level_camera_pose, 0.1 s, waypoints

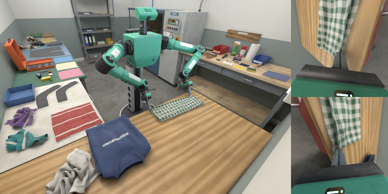R 56 706 846, 32 73 -60, 35 -68 -64, 2. L 459 708 1066, 33 73 -59, -36 68 64, 2. Base. Camera 1555, 2 58 82, 100 -3 0
R514677461532573440535432436002 L615677517533573441464568564002 B500500500

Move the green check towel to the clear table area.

R514677461533573441535432436012 L615677517533573441465568564012
